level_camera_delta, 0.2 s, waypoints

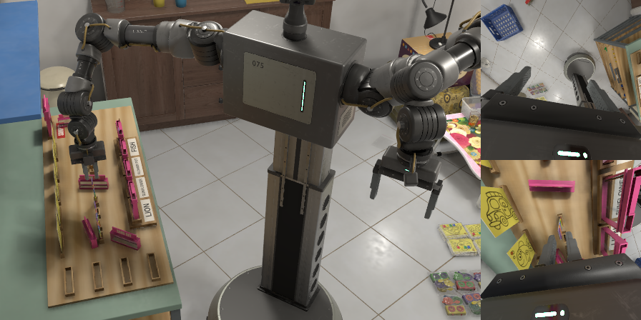R -471 1298 1531, 0 100 1, 96 0 27, 20. L 364 867 948, 0 100 0, -87 0 49, 110. Base. Camera 1439, 1 62 78, 100 -2 0

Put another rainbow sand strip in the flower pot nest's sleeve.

R500503501 L500500500 B500500500
